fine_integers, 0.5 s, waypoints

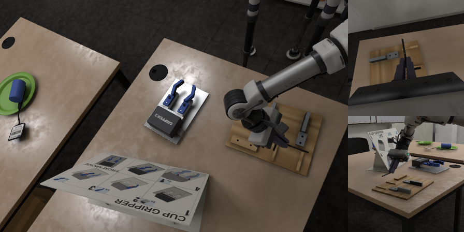R 788 9 89, 12 67 -73, 98 -19 -1, 5. Camera 1023 -122 821, -32 -28 -90, -25 94 -21
78816,893,8880,-19708,-16232,-7686,470

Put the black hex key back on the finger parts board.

79139,1716,4534,-19309,-16153,-7958,43
